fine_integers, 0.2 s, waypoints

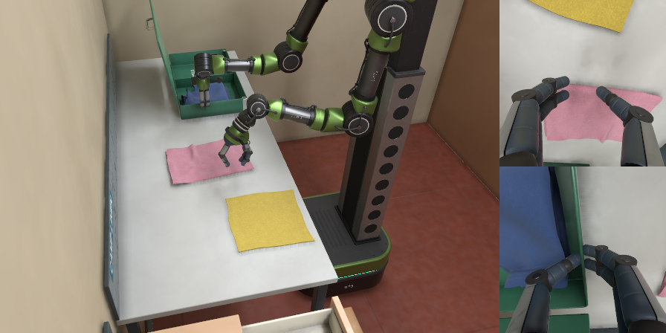R 570 -302 871, 0 0 -100, 1 100 0, 0, tips 0 -8 142, 12 7 144, -12 7 144. L 527 136 888, 6 1 -100, 99 15 6, 39, tips 0 29 146, 12 -28 147, -12 -28 147. Base. Camera 789 1395 1953, -19 -74 -65, -97 24 1
57003,-30189,87061,122,31409,19,0,0,-842,14245,1151,689,14443,-1151,689,14427,52733,13582,88775,20236,23476,667,3911,0,2867,14568,1151,-2755,14700,-1152,-2752,14678,0,0,0

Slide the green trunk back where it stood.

57021,-30102,87078,115,31414,17,341,0,-1033,14257,1152,872,14461,-1151,868,14442,52738,13602,88769,20233,23473,654,3711,0,2767,14568,1151,-2688,14694,-1151,-2652,14678,0,-24,-6
